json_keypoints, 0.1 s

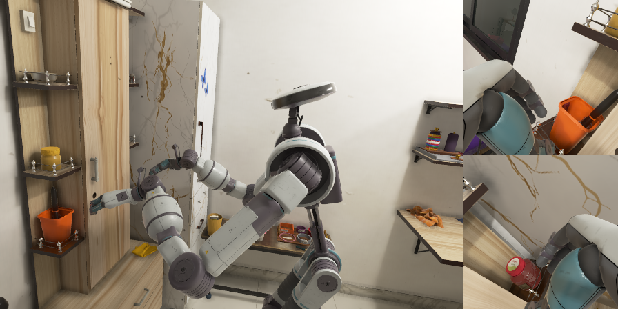R 836 -286 1060, 77 39 -50, 35 -92 -18, 57, tips 21 19 153, 30 97 155, 6 96 154. L 841 177 1042, 75 -26 -61, -39 -92 -9, 36, tips 22 -30 153, 30 -86 154, 6 -86 154. Base. Camera 84 1208 1629, 19 -95 -26, -97 -22 8
{"right": {"points": [743.3, -332.0, 1120.2, 822.8, -250.1, 1066.8, 849.5, -321.0, 1053.3], "thumb": [21.2, 19.4, 153.1], "index": [29.7, 96.9, 154.6], "middle": [6.0, 96.4, 154.2]}, "left": {"points": [751.9, 208.2, 1115.8, 830.6, 151.7, 1039.8, 852.2, 202.6, 1044.5], "thumb": [21.7, -30.2, 152.8], "index": [29.6, -86.0, 154.1], "middle": [6.0, -86.2, 154.3]}, "base": [0.0, 0.0, 0.000]}

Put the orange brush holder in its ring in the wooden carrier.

{"right": {"points": [761.0, -332.2, 1110.9, 844.2, -265.1, 1044.3, 864.0, -338.8, 1038.8], "thumb": [21.4, 18.8, 153.0], "middle": [5.9, 96.7, 154.2]}, "left": {"points": [756.5, 208.5, 1110.2, 835.2, 150.9, 1034.9, 855.6, 202.8, 1037.2], "thumb": [21.8, -29.8, 152.8], "middle": [6.1, -86.3, 154.2]}}
